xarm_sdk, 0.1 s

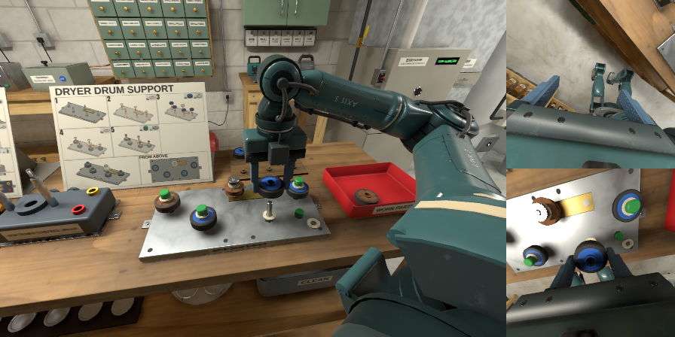R 344 -281 121, 0 0 -100, -46 -89 0, 57. L 309 271 302, 0 1 -100, 0 -100 -1, 110. Base. Head -37 34. Camera 100 -53 388, 66 -49 -56, -60 -80 0
right.set_servo_cartesian([343.8, -281.0, 121.0, -179.8, 0.1, -27.6])
right.set_gripper_position(440)
left.set_servo_cartesian([309.3, 271.1, 301.9, -179.6, 0.2, 0.0])
left.set_gripper_position(850)
base.move(0.0, 0.0, 0.0)
head.move(-36.6, 34.4)

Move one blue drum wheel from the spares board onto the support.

right.set_servo_cartesian([341.5, -278.6, 117.1, -179.8, 0.2, -27.6])
right.set_gripper_position(363)
left.set_servo_cartesian([309.4, 271.1, 301.9, -179.6, 0.2, 0.0])
base.move(-0.1, 0.0, 0.0)
head.move(-36.5, 34.4)
